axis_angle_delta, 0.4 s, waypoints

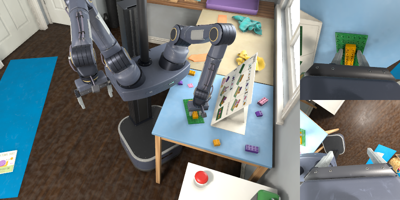R 300 -401 1182, 0 0 -100, 0 -100 0, 110. L 352 121 791, -16 8 -98, -43 -90 0, 46. Base. Camera 956 -507 1886, -58 31 -75, 50 86 -3

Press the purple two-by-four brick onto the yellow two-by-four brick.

right position: 0.0 0.0 0.0; rotation: -0.41 -0.91 0.01 0.1
left position: 2.3 -0.4 3.9; rotation: 0.06 0.11 -0.99 7.6
base: 0.0 0.0 0.0
